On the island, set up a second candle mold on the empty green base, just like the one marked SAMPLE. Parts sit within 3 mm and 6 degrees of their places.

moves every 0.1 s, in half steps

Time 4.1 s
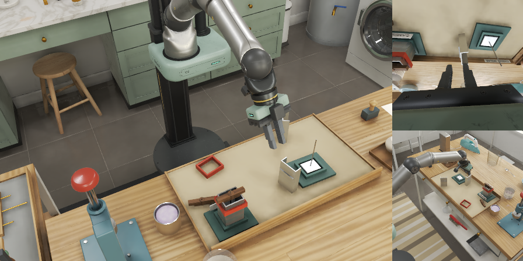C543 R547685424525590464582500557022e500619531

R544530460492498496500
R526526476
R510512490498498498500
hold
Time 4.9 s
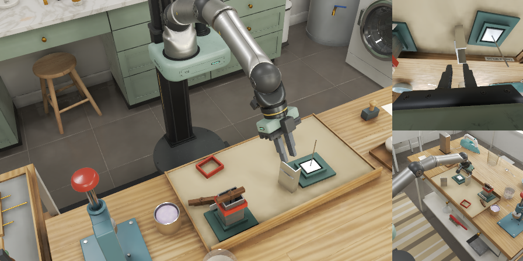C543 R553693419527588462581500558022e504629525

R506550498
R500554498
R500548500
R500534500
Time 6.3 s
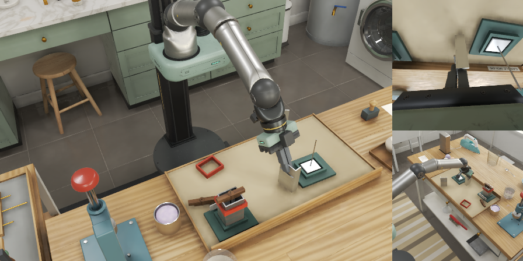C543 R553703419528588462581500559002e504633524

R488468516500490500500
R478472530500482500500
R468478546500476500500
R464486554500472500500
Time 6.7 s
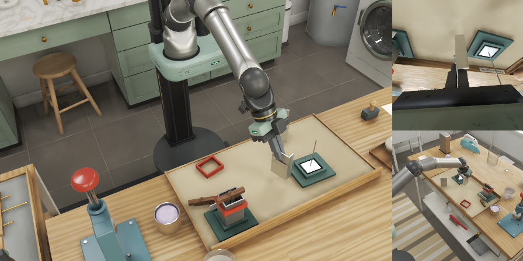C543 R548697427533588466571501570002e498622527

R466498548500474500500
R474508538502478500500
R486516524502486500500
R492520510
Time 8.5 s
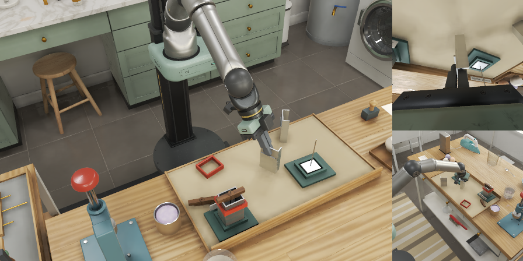C543 R542701434537588471561500579002e489616529

R500514500
R500514500
R500512502
R500508500
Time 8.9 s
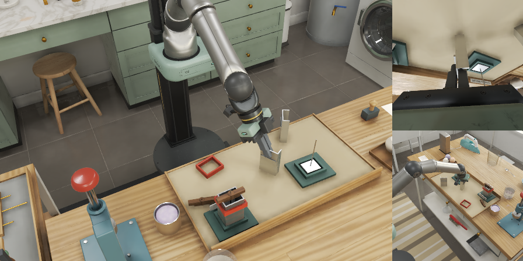C543 R542704434538588471560500580002e488617528

R500506500
hold
hold
hold
R500502500500500500516
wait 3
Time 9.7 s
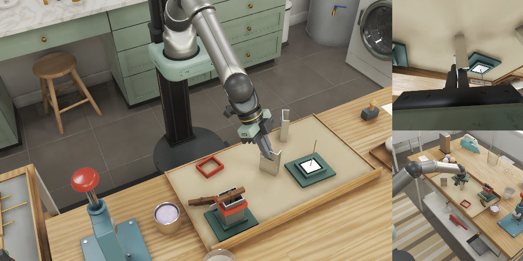C543 R542704434538588471560500580002e488618528

hold
hold
hold
R500498500
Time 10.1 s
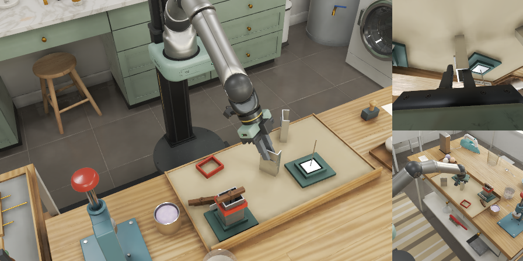C543 R542705434538588471560500580018e488618528

R500486500500500500540
R500466500500500500540
R500456500500504500532
R500460500500510500500
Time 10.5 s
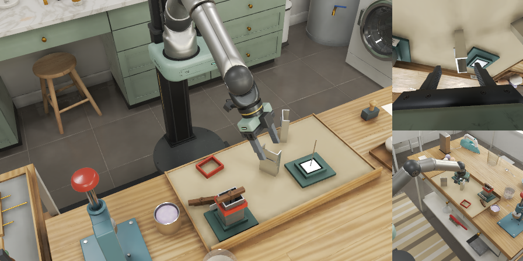C543 R542698434537588470562500578081e489615530

R502468498500524500500
R502476498500542500500
R502482498500554500500
R502486498500562500500
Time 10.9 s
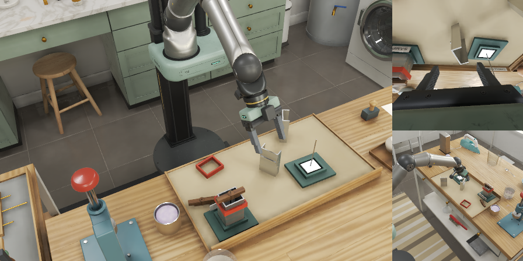C543 R543693434525588460585500553080e496611536

R500490498500566500500
R500492500500566500500
R500492500500566500500
R500492502500568500500
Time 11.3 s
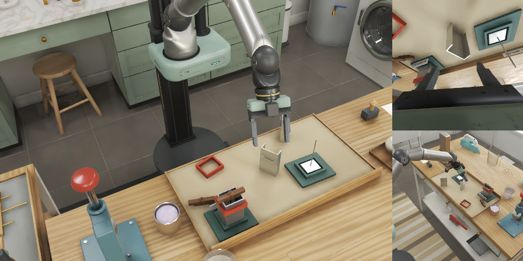C543 R543691434503588453600499504080e512611543

R500494502500568502500
R500498504500568502500
R502502504500564500500
R502504504500556500500
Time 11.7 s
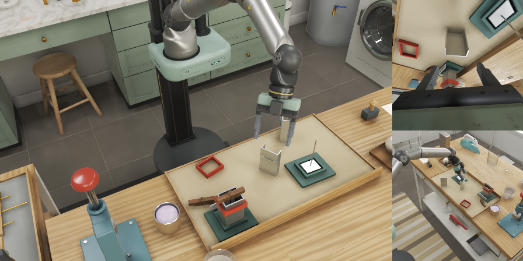C543 R543690435480588458590499456080e526621544

R500510504500544500500
R500516502500528500500
R498516502500516500500
hold
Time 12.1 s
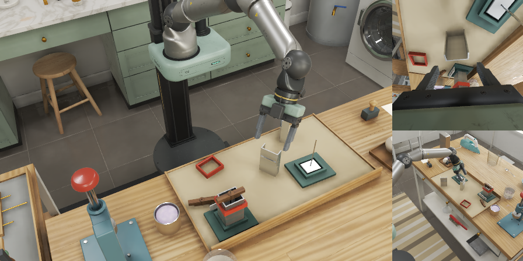C543 R543693435472588463579499439080e529628542

hold
hold
hold
R500514498
R500530498502498502500
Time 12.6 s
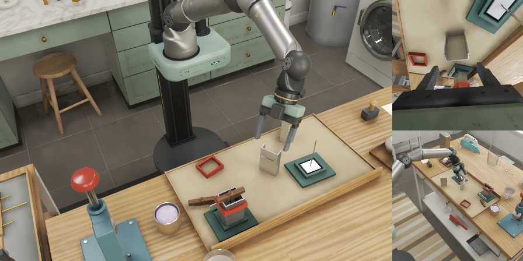C543 R543694435472588462579499439080e529629542

R500544498
R500548500
R500538500
R500528500
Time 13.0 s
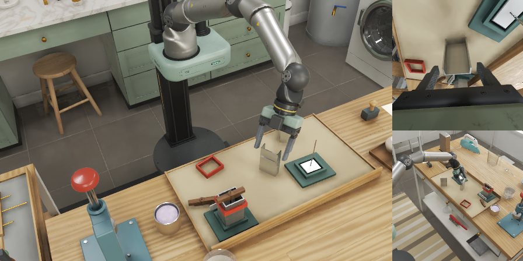C543 R543703435471588463580501440080e531633540

R500514500
hold
hold
R500500500500500500465
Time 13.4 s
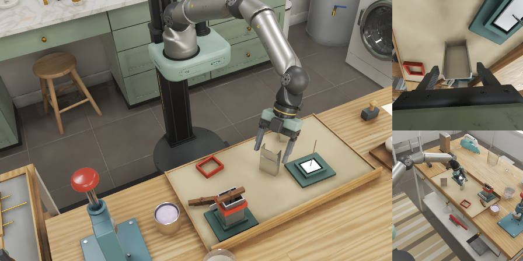C543 R543705435471588463580501440080e531633540

hold
hold
hold
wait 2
R500484498
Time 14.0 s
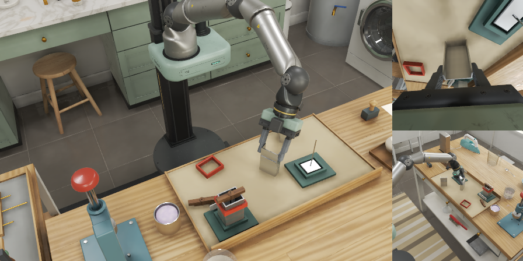C543 R543705435471588463580501440056e531633540

R504470494500496500500
R516466482500486500500
R528470468500474500500
R540478454500462500500
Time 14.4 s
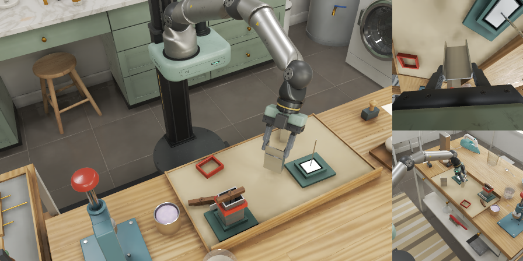C543 R546699431475588460586501449056e529634538

R548480446498454498500
R554484451498450498500
R558482463500450500500
R562482479500448500500
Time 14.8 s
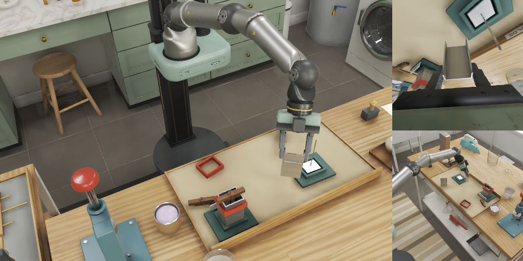C543 R558694421491588454599501483056e523644529

R564484495500448498500
R568484513498450498500
R564488523500452500500
R550494532500460500500
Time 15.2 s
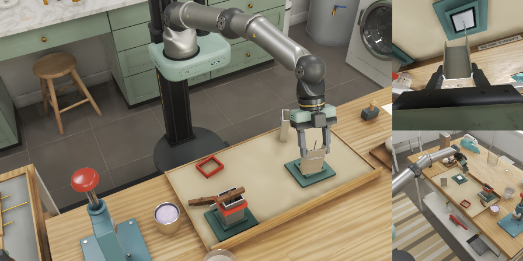C543 R572691423510588454597501522056e523645528

R530506536500470498500
R516512536500482498500
R502518524500492500500
R498514512
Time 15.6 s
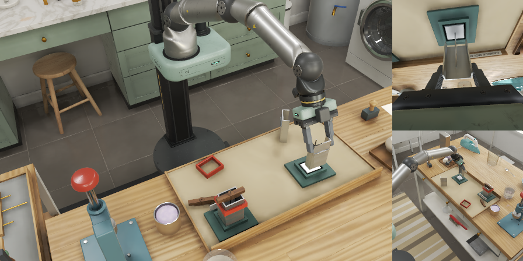C543 R576694429518588456593500537056e523633534

hold
hold
hold
R498506502
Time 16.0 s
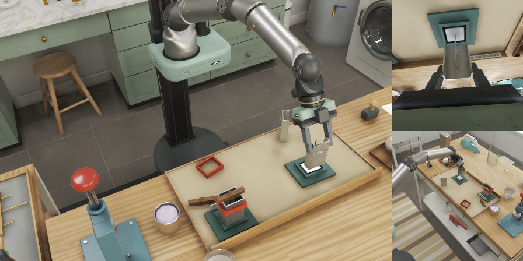C543 R576695430518588456593500537056e523632535

R496512502502500500500
R498516502
R498520500
R500518500
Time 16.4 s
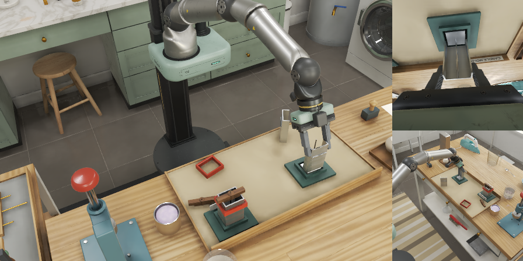C543 R576699430518589457593500537056e523633534

R500516500e508506504
R500518500
R500520502
hold
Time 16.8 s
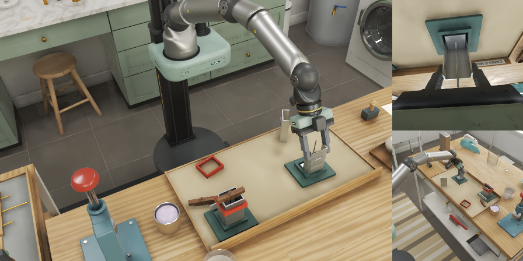C543 R576702430518588457593500537056e525634535

hold
hold
R500500500500500500514
hold
hold
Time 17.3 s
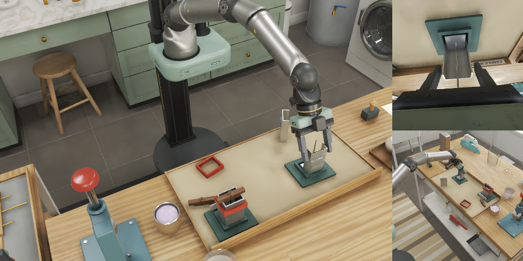C543 R576702430518588456593500537070e525634535

hold
R498490500500500500510
R498470500
R498458506502496500500
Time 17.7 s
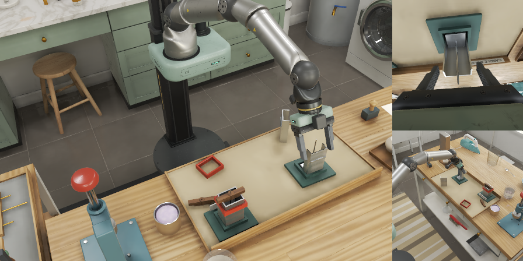C543 R576699430518588456593500538080e524633535

R496464516502490500500
R490472530502478500500
R484478550504464502500
R477484564504456504500
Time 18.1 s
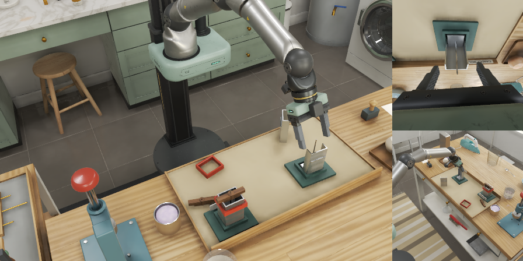C543 R574693437524589462585499553080e519622538

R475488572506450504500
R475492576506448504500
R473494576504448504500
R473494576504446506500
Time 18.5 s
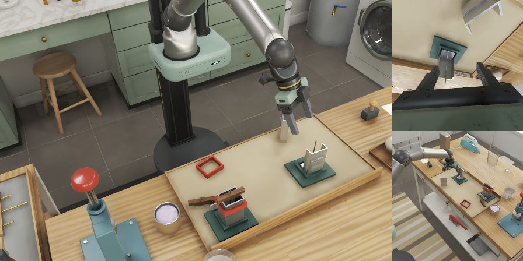C543 R568691454534591476558500581080e506608543

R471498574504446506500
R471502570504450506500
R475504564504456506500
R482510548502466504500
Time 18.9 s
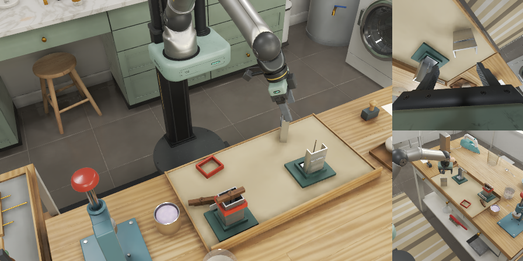C543 R562690469536593491523500597080e497601546

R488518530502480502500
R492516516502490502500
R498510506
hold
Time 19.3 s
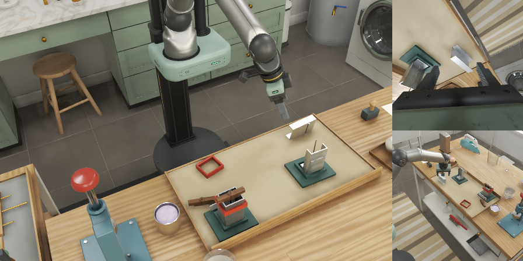C543 R560693474535593495513500599080e495601546

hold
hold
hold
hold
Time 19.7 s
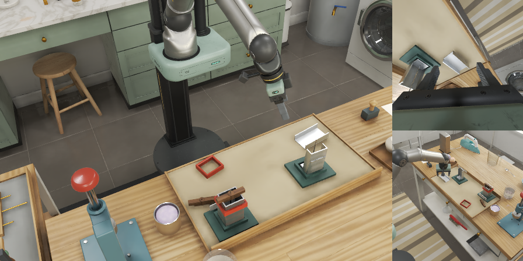C543 R560694474535593496513500599080e496601546

R506504498500494510500
R514510498502486520500
R522516496502480530500
R526518494500476540500
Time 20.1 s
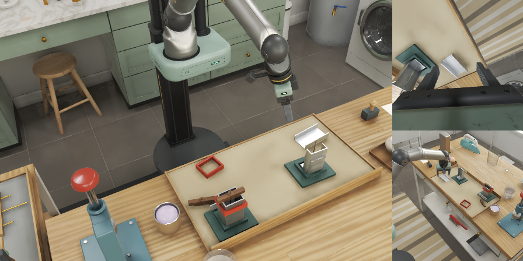C543 R563695473522598499504500600080e503606544

R532520492498472546500
R532522490496470546500
R532520490492470546500
R534520488488470548500
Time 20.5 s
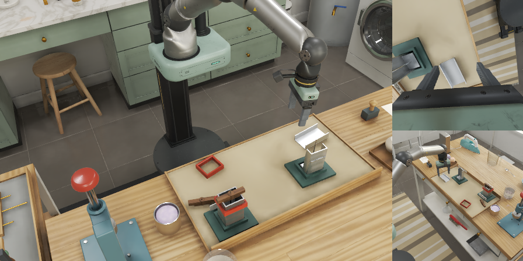C543 R570700471488599497481501598080e521621541

R534520486486470546500
R534522486484472544500
R530522486484474540500
R528524488484476534500
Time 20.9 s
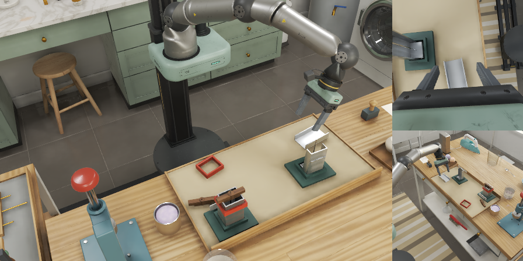C543 R577704468458589480460502592080e538641543

R518524490488482522500
R510522496494490512500
R504514496496496506500
hold
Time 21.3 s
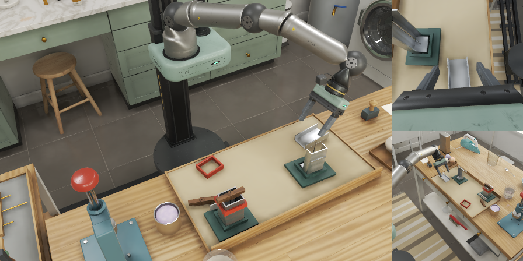C543 R580709467450582471452502588080e543650545

hold
R500502500
hold
hold
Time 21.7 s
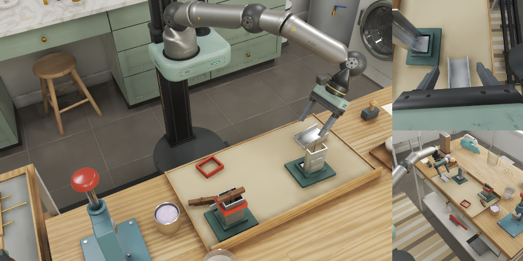C543 R580709467450581470452502587080e543650545

R500514500504500500500
R500530500506500502500
R500544500
R502548502
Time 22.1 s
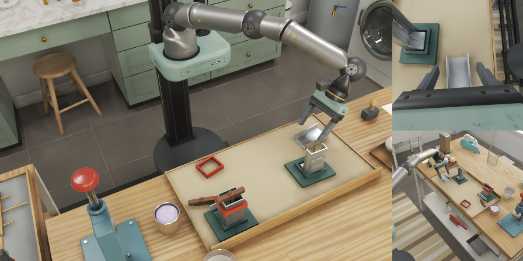C543 R580715467449582473452499588080e544655543

R500540500
R500528500
R500512500
hold
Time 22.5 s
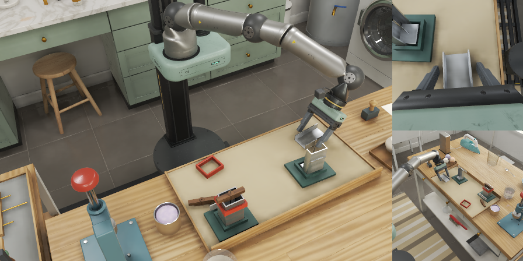C543 R580721467449582472452500588080e544658543

hold
R500500500500500500465
R500502500
hold
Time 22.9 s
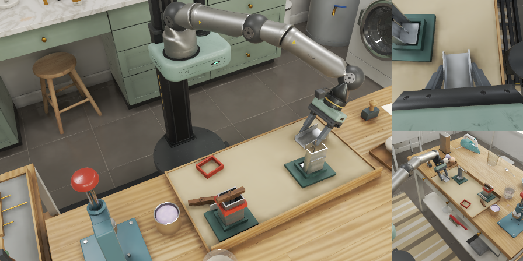C543 R580721467449582472452499588056e544659543

hold
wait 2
R500488500502500498500
R498476500504500494500
R492472496508500482500
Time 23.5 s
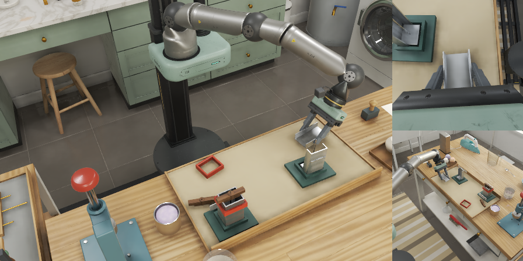C543 R580719467451583474452499587056e543656543

R488480494516500470500
R484484494524498458500
R484486496528498452500
R482486496528498448500
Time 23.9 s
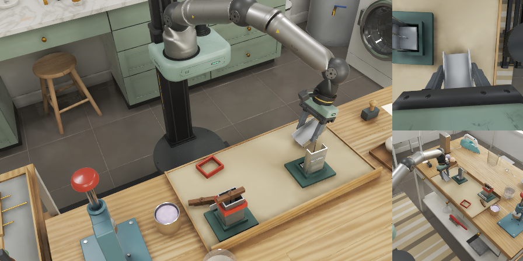C543 R577715466478597488451499587056e531638537

R482488494531498446500
R482486494531498446500
R482486494530498448500
R482486496532498448500
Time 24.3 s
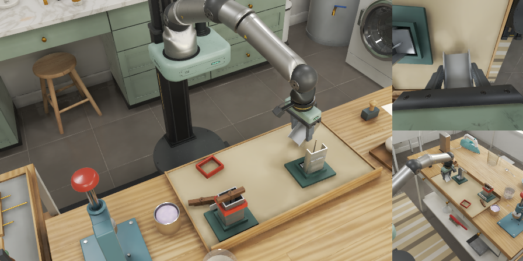C543 R573712465517598511449500586056e510630528

R480488494533498446500
R480488492533498446500
R480488494530498448500
R482492492526498456500
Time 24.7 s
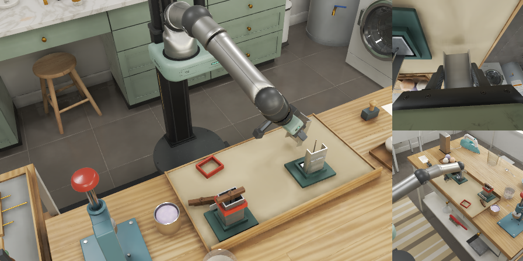C543 R569710463549582530448500585056e492638518

R484496494522500464500
R490508496516500476500
R492516498508500486500
R498512500
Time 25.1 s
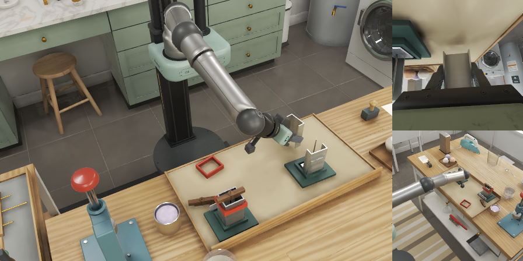C543 R566711462566563541447500585056e485647513

R498504500502500498500
hold
hold
R500506500
